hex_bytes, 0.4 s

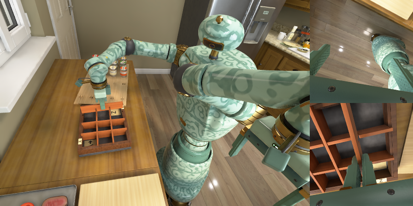R -187 553 616, 4 100 2, -29 -1 96, 5. L 254 311 175, 0 100 0, -40 0 91, 110. Base. Camera 649, 8 63 77, 99 -13 0

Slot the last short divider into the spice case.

80D7FA8C28027FF81FFF2800800800800800800000800800800
